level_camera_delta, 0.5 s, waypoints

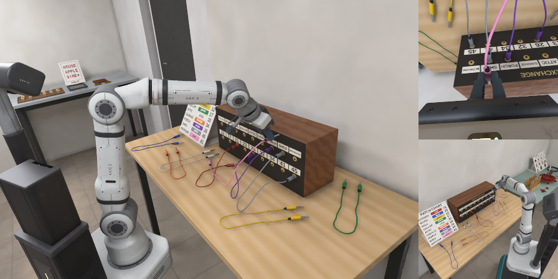R 162 433 892, 48 82 31, -53 -1 85, 12. Base. Camera 682, -5 43 90, 99 11 0

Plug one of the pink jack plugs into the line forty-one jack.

R520583485500499499488 B500500500
